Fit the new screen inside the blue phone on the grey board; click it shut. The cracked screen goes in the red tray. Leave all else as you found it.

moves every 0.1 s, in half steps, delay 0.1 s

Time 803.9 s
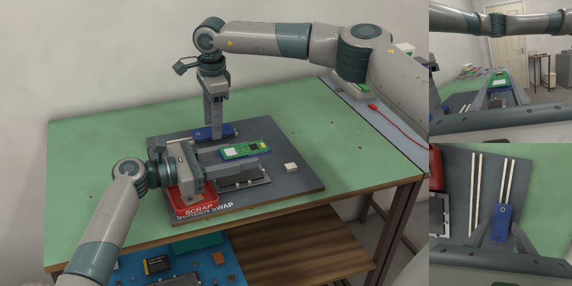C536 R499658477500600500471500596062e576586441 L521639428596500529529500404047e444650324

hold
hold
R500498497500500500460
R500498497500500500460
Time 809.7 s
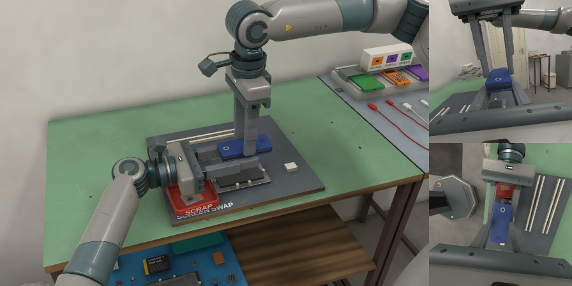C536 R516633426500600500471500596047e600566442 L521639428596500529529499404047e444650324

L477500491
L451500484
R500498497 L418496474
R500502497 L395492466
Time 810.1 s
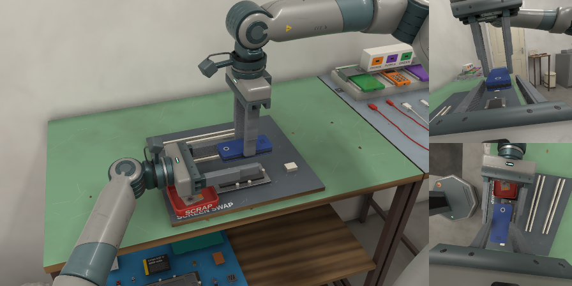C536 R516633426500600500471500596047e600566442 L518639427596501529529500404085e443649323

R499516504 L383484461e458476466
R496534513 L387478463e459472470
R493558524 L404474469e466472477
R491574531 L428474476e476476487
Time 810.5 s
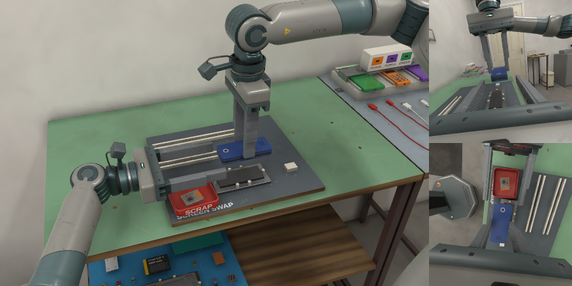C536 R516635427500600499471501596047e599568442 L500637421596501529529500404085e436646317

R494584531 L459480484
R496584527 L480490491
R499568516 L496496496
R499548507
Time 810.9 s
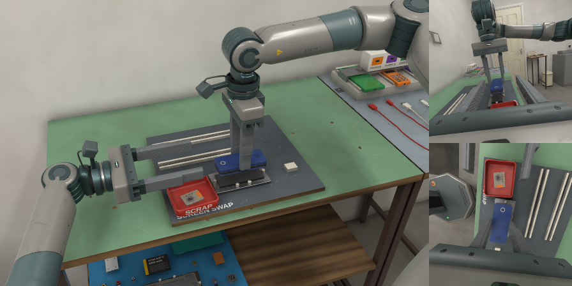C536 R514649432500600499471501596047e598575444 L490634418596500529529500404085e432643314

R500528500
R500516497
R500508497
hold
